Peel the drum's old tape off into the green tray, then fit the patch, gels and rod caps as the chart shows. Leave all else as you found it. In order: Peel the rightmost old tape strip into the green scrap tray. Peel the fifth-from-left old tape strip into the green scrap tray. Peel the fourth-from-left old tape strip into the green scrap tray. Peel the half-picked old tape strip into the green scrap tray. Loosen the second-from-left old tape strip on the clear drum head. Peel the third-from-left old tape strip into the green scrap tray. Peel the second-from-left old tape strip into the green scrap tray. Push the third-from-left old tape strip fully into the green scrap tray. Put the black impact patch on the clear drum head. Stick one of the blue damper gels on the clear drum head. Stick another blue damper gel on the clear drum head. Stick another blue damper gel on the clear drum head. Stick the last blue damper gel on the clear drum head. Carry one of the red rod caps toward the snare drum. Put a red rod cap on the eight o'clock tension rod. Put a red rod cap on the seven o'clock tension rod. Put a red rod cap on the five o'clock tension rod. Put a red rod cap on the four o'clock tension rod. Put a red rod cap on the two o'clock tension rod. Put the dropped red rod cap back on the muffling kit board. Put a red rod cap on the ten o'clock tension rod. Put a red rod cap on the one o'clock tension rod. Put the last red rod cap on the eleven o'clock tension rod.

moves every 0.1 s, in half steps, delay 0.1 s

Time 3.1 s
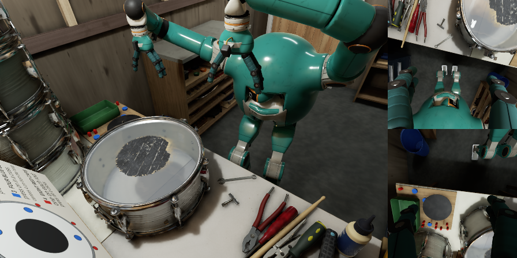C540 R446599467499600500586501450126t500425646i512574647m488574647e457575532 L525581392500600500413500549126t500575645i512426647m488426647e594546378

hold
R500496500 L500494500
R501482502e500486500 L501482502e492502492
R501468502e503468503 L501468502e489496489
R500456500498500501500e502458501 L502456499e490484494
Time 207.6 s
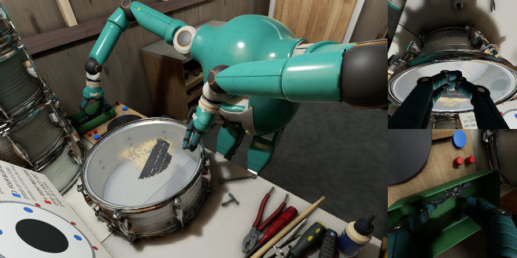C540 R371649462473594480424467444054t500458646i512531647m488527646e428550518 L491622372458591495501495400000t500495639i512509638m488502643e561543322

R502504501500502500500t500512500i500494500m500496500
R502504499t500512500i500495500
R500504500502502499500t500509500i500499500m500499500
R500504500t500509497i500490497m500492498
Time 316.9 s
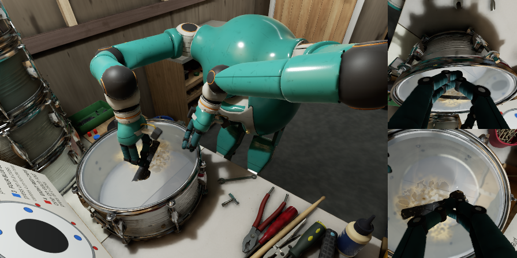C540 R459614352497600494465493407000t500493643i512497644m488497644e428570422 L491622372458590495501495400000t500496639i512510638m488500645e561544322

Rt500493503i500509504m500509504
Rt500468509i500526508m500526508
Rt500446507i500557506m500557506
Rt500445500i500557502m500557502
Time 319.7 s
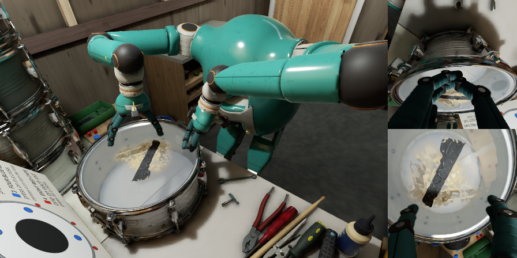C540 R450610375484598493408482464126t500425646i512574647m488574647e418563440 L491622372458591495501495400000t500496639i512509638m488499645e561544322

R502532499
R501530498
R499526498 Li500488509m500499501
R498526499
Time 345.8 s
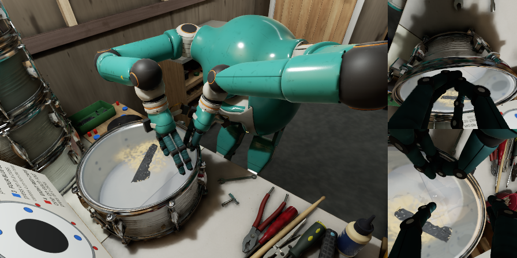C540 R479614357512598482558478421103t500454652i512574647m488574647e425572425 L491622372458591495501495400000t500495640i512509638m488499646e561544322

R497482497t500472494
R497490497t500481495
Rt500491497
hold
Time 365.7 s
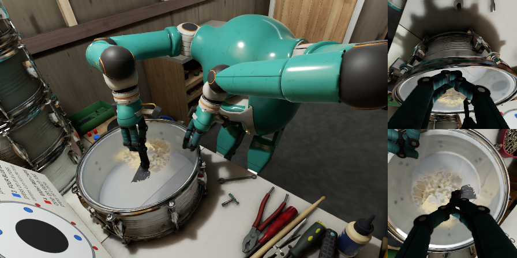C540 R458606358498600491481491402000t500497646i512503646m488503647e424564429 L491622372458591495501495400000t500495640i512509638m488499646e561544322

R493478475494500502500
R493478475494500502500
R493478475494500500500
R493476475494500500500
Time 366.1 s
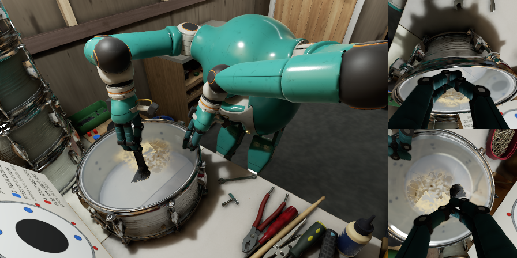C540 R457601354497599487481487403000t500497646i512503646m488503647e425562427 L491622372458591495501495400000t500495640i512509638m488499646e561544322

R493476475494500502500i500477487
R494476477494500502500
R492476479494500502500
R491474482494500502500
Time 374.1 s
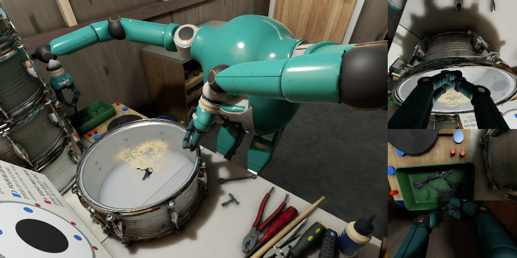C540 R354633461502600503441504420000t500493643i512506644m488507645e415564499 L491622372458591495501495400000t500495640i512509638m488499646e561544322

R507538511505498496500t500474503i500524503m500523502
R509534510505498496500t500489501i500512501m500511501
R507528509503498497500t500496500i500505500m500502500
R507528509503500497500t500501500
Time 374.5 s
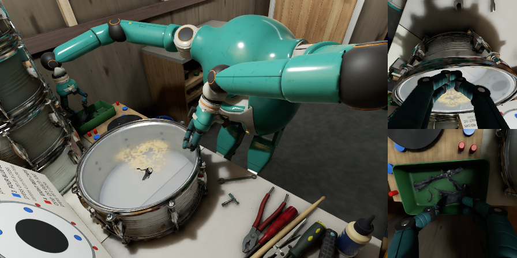C540 R356640463504600506442508419039t500472645i512527646m488527647e415566500 L491622372458591495501495400000t500495640i512509638m488499646e561544322

R507526511503500497500i500499500
R507526511505500496500
R507526511
R507528511503500497500
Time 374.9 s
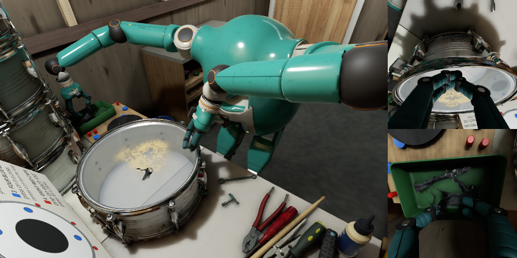C540 R358645466507599509442511419036t500473645i512526646m488526646e415567500 L491622372458591495501495400000t500495640i512509638m488499646e561544322

R508526512503500497500
R507522509503500497500
R504514505
hold
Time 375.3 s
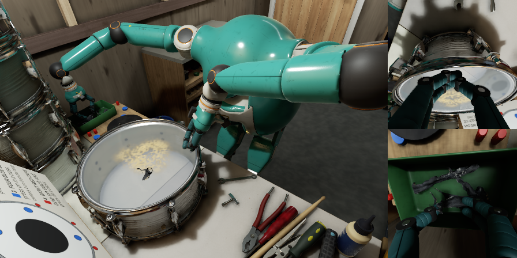C540 R360650469508599511442514419036t500473645i512526646m488526646e415568501 L491622372458591495501495400000t500495640i512509638m488499646e561544322

hold
hold
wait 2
R498506499500504500500
R498510501500510500500t500499501
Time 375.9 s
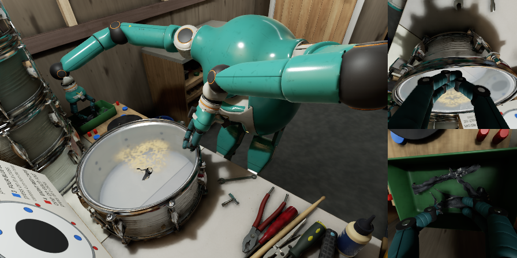C540 R360651469508599511441514420036t500473645i512526646m488526646e415569501 L491622372458591495501495400000t500495640i512509638m488499646e561544322

R498514501502514499500
R499514502502514499500
R498518501500508500500
R500518500
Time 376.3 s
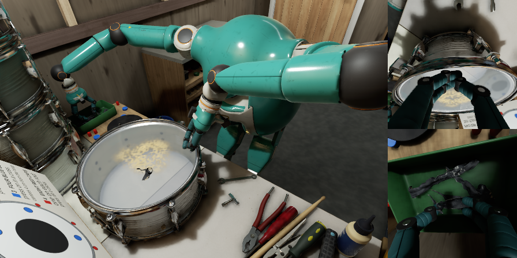C540 R360653469509599510435514426036t500473646i512526646m488526646e415570500 L491622372458591495501495400000t500495640i512509638m488499646e561544322

R499514498
hold
Rt500500499
hold
R499504498502500499500t500497500i500503501m500503501
R499506498503500497500t500497500i500504501m500504501
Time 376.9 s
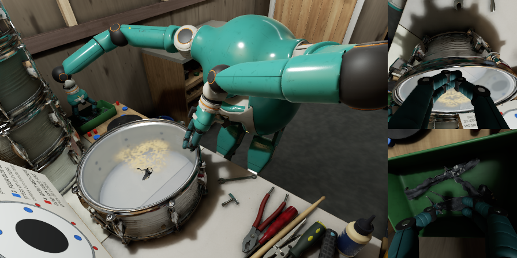C540 R360655469509599510434514426036t500472645i512525646m488526646e415571500 L491622372458591495501495400000t500495640i512509638m488499646e561544322

R500508500507500494500t500494500i500507501m500506501
R500508500507500494500t500494500i500508501m500507501
R502508501507500494500t500494500i500509501m500508501
R502506501509500493500t500493500i500512501m500511501
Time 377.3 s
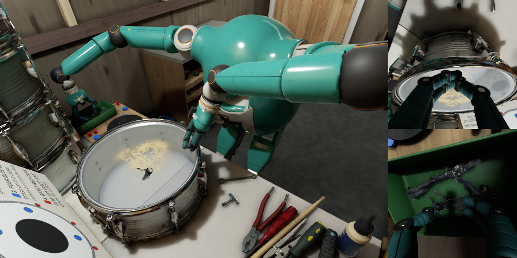C540 R360654470512598513435517426042t500468645i512528646m488528646e414572498 L491622372458591495501495400000t500495640i512509638m488499646e561544322

R502506501508500492500t500493500i500512501m500511501
R502506501508500492500t500492500i500514501m500513501e494504479
R502506501509500493500t500492499i500514500m500513500
R502506499509500493500t500491500i500515500m500514500
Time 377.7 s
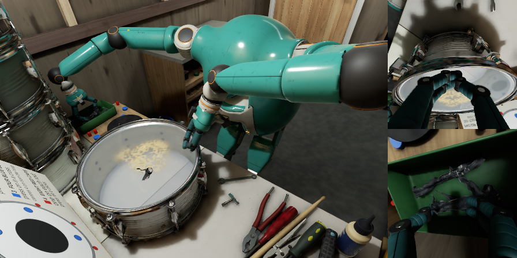C540 R361653471516597518435524427056t500462645i512534646m488535646e413572496 L491622372458591495501495400000t500495640i512509638m488499646e561544322

R502508499508500492500t500491500i500516500m500515500
R500506500508500492500t500492500i500516500m500515500
R499506498509500493500t500491500i500518500m500517500
R501508498509498493500
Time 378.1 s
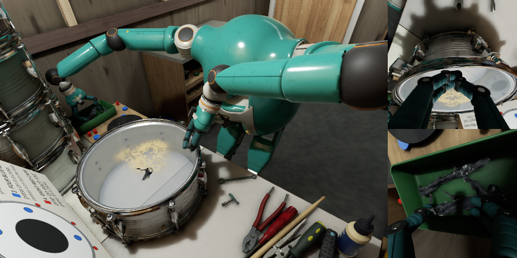C540 R362652471520596522436530429073t500453645i512543646m488543646e412573493 L491622372458591495501495400000t500495640i512509638m488499646e561544322

R502508499508498492500t500495500i500516500m500515500
R502508499510500491500t500498500
R501508498510500491500t500497500i500516499m500514499
R501510498508500492500t500499500
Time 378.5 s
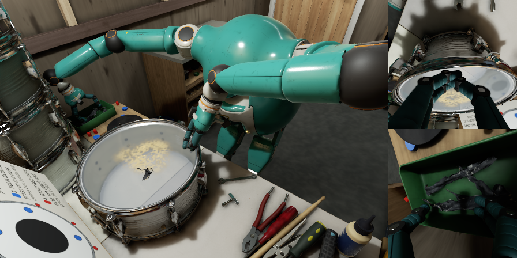C540 R362651472523594526438535430085t500448645i512550646m488550646e412574490 L491622372458590495501495400000t500495640i512509638m488499646e561544322

R501510498508500492500i500515498m500514499
R501510498510498491500
R501510498510498491500t500498500i500515498m500514499
R501510498510500491500
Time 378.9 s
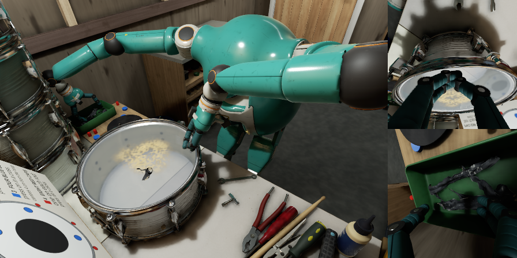C540 R362650473527591530439541432091t500447645i512555646m488555646e411576487 L491622372458590495501495400000t500495640i512509638m488499646e561544322

R501510498510500491500t500496500i500515498m500513498
R501510498t500496500m500513498
R502512499507498494500t500495500i500515498m500513498
R504512499m500513498
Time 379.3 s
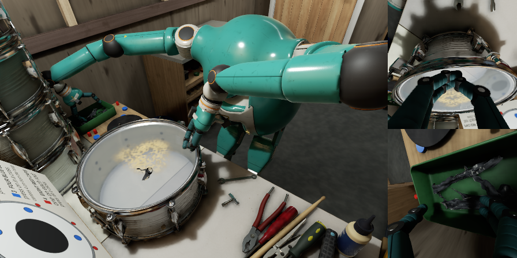C540 R363649473530590533440545433100t500443645i512560646m488560646e411577484 L491622372458590495501495400000t500495640i512509638m488499646e561544322

R504512499t500496500i500515497m500513498
R504512499t500496500i500515497m500513498
R502512499t500495500i500515497m500513498
R502512499t500496500i500514497m500512498
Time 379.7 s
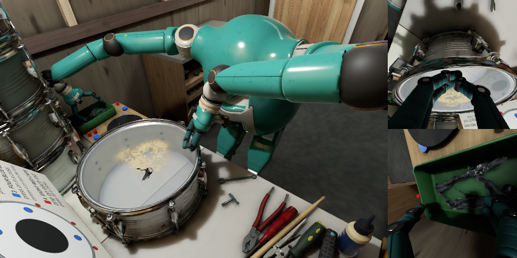C540 R364648474530589534441545433113t500437645i512567646m488567646e411576485 L491622372458590495501495400000t500495640i512509638m488499646e561544322

R504514501t500495500i500514496m500512497
R504514501
R502512499i500510497m500508498
R501514498m500506498
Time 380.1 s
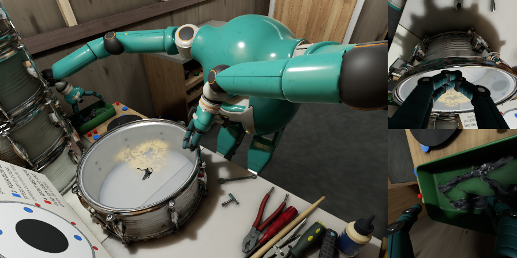C540 R364647475529589534441545433123t500432645i512572645m488572646e411575487 L491622372458590495501495400000t500495640i512509638m488499646e561544322

Ri500506498m500504499
Ri500504498m500502499
Ri500503499m500501500
R501512498i500502499m500499500
R501504498i500501499m500499500
R501494498t500503500i500496500m500495500
R501484498t500504500i500492501m500492501
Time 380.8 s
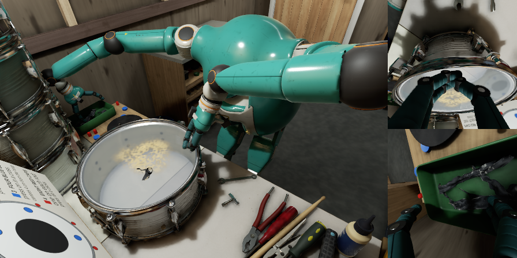C540 R364647474530589534441545433124t500432645i512573645m488573645e411575487 L491622372458591495501495400000t500495640i512509638m488499646e561544322

R499476498i500491501m500492501
R499472498t500501501i500494502m500496502
R499472496t500512503i500488503m500489503
R499482496t500500501i500496501m500497501
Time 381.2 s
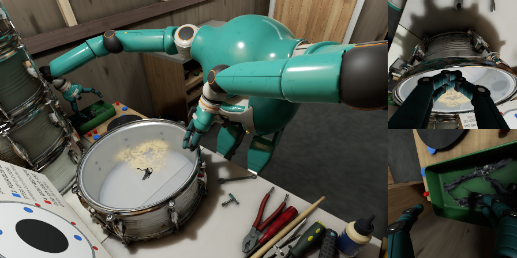C540 R365642475531588535441547434112t500436645i512564646m488565647e411573487 L491622372458591495501495400000t500495640i512509638m488499646e561544322

Rt500509502i500490501m500490501
Rt500495498i500504499m500503498
R498502499
Rt500494498
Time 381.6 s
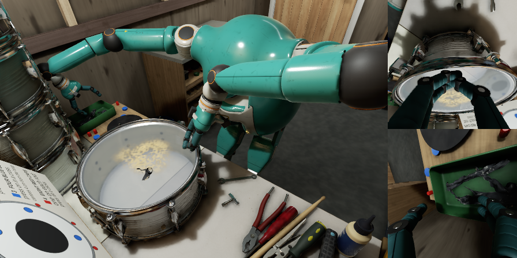C540 R365640474531588535442547434101t500440647i512558648m488559648e411572487 L491622372458591495501495400000t500495640i512509638m488499646e561544322

Ri500503499
hold
R499500498498500501500t500507500i500497500m500495500
R499486498493496506500t500514500i500488500m500487500
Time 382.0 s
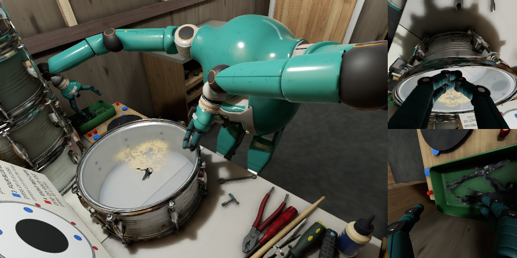C540 R365640474531588535442547434109t500436646i512562647m488562646e411572487 L491622372458591495501495400000t500495640i512509638m488499646e561544322

R499466498489492511500i500488500m500487500
R505440495478488517500i500489500m500487500
R513422488469484523500t500503500i500488500m500487500
R535414468467482524500t500503500i500488500m500487500
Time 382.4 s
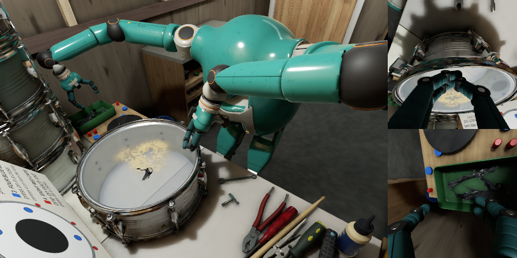C540 R365630474519595525443531424082t500450646i512549647m488547646e414565497 L491622372458591495501495400000t500495640i512509638m488499646e561544322

R557416443470480519500t500505500i500488500m500488500
R568428423473482516500t500508500i500490500m500495500
R574442413475482513500t500509500i500495500m500495500
R575460405483484507500t500509500i500496500
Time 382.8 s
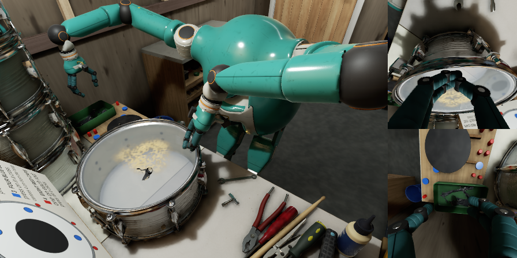C540 R380612458500600502453502412061t500457646i512535647m488535646e426550515 L491622372458591495501495400000t500495640i512509638m488499646e561544322

R575474396492486502500t500502500
R574484391498486499500t500511498i500488498m500489498
R572490391498486499500t500502500i500499500m500499500
R574492391498488499500t500513498i500492499m500493499e465514435
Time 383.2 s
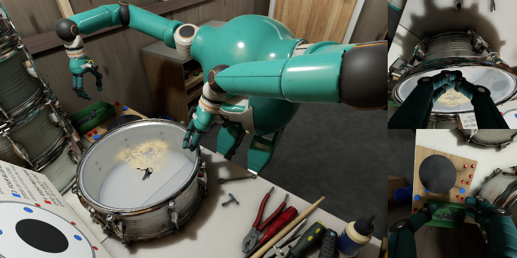C540 R396607435499600498463498407045t500466645i512528646m488528646e421553507 L491622372458591495501495400000t500495640i512509638m488499646e561544322

R574492391498488499500t500500501i500505501m500505501
R572490391496488499500
R572494393496488499500
R572494393498488499500t500498500
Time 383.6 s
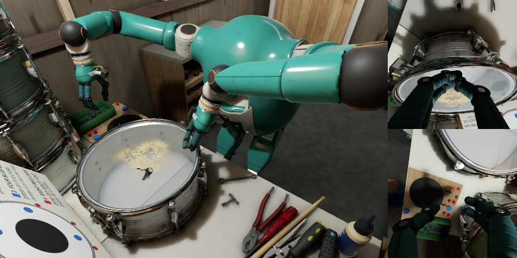C540 R411605415499600496470496405047t500467646i512532647m488531646e415555494 L491622372458591495501495400000t500495640i512509638m488499646e561544322

R574494391498486499500
R572494391496488501500e495506390
R572496391496490501500e505502389
R574500392e514504384
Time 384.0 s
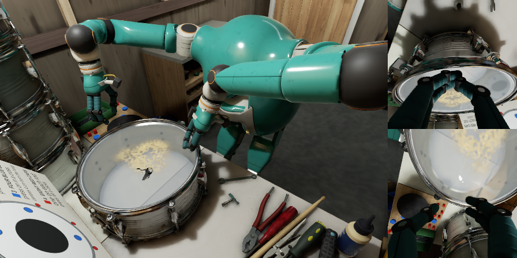C540 R427603391498600494479494402050t500466646i512533647m488533646e412558471 L491622372458591495501495400000t500495640i512509638m488499646e561544322

R575506394499498498500e524504383
R576510392e536502380
R575508394e544502388
R569508404e548502402
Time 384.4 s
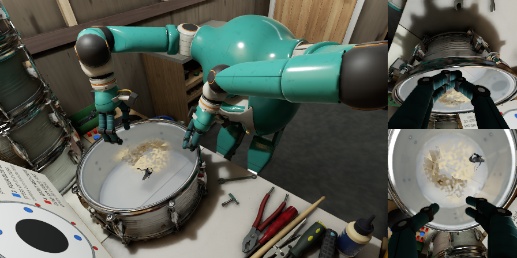C540 R444604368499600494481494402050t500466645i512533647m488533646e417558444 L491622372458591495501495400000t500495640i512509638m488499646e561544322

R560506417e548498418
R543508438
R528504457
R513506478
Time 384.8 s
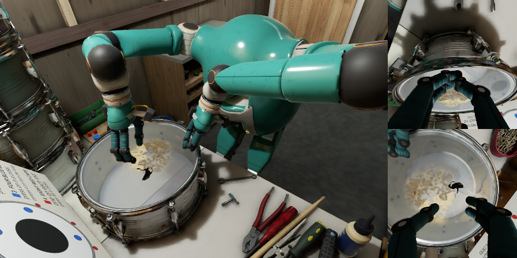C540 R456604353499600494481493402050t500466645i512533647m488533646e426558426 L491622372458591495501495400000t500495640i512509638m488499646e561544322

R502502491
hold
hold
hold
R503518495504500499500i500499500
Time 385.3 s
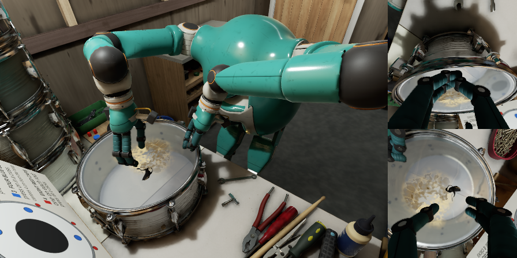C540 R457604351499600493481493402050t500466645i512533647m488533646e428559423 L491622372458591495501495400000t500495640i512509638m488499646e561544322

R509534493508500498500t500505499i500496499m500497499
R512544491510500497500t500502500i500498500m500498500
R514546490510500497500t500506499i500495499m500495499
R509542493t500499500i500500501m500500501
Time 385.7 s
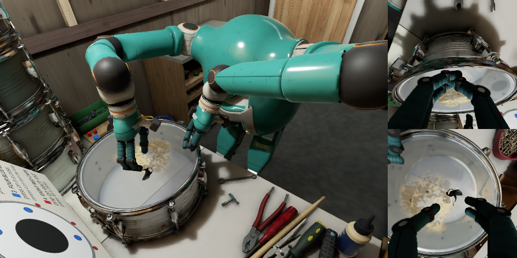C540 R459610350500600497481497402045t500469645i512531646m488531646e430562421 L491622372458591495501495400000t500495640i512509638m488499646e561544322

R503534495i500501500
R499532498
R499528498
hold
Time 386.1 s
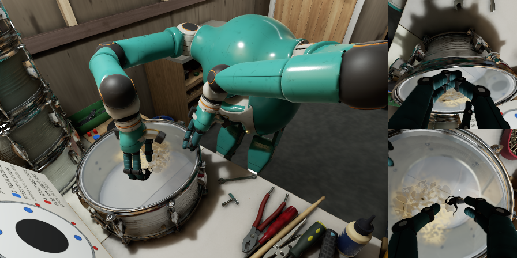C540 R460618350500600500481500402046t500468645i512531647m488531647e431566419 L491622372458591495501495400000t500495640i512509638m488499646e561544322

R499506496
hold
hold
R498502499t500503500i500496500m500495499
Rt500504500i500495500
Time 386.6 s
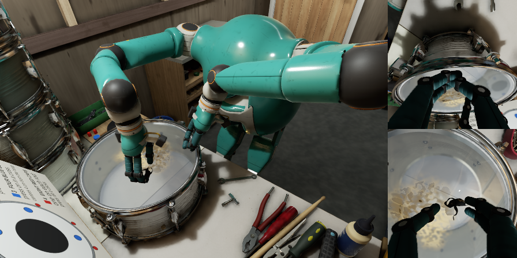C540 R460620350500600500481500402046t500468645i512531646m488531647e430567419 L491622372458591495501495400000t500495640i512509638m488499646e561544322

Rm500495500
Rt500504500i500495500m500496500
Rt500504500i500495500m500496500
Rt500504500i500495500m500495500
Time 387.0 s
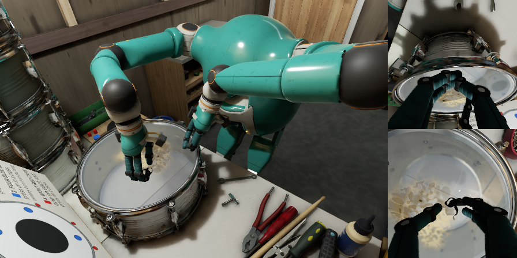C540 R460620350500600500481500402035t500473645i512525646m488525646e430567419 L491622372458591495501495400000t500495640i512509638m488499646e561544322

Rt500504500i500495500m500495500
Rt500504500i500495500m500496500
Rt500504500i500495500m500495500
Rt500504500i500495500m500496500
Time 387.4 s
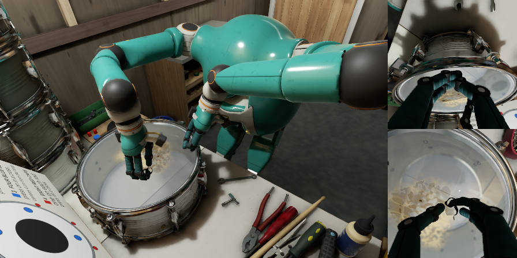C540 R460620350500600500481500402025t500478645i512519646m488520646e430567419 L491622372458591495501495400000t500495640i512509638m488499646e561544322

Rt500504500i500495500m500496500
Rt500504500i500495500m500495500
Rt500504500i500495500
Rt500504500i500495500m500495500
